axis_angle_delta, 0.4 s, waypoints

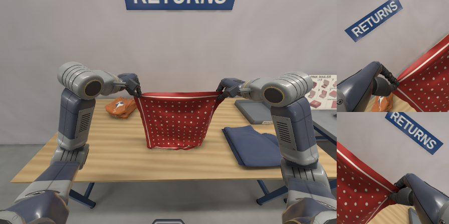R 539 -223 1191, 39 12 -91, 90 15 40, 0, tips 17 45 125, 26 51 126, 6 46 125, -10 43 56, -22 41 51. L 542 130 1209, 38 -16 -91, -89 20 -40, 0, tips 13 -42 124, 23 -43 123, 9 -53 126, -10 -43 56, -22 -42 51. Base. Head 0 40. Camera 119 -1 1465, 76 0 -65, 0 -100 0

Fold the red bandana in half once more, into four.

right position: 3.6 -0.1 -1.6; rotation: 0.82 -0.54 -0.20 0.1; thumb: 0.4 4.2 -2.5; index: -0.9 -2.4 -1.2; middle: -0.3 -1.8 -1.3; ring: 0.0 0.0 0.0; little: 0.1 0.0 0.0
left position: 3.6 -0.1 -1.6; rotation: -0.31 -0.82 0.48 0.2; thumb: 0.4 -2.0 -0.8; index: -0.3 0.5 -0.3; middle: -0.3 1.2 -0.6; ring: 0.0 0.0 0.0; little: 0.0 0.0 -0.1
base: 0.0 0.0 0.0
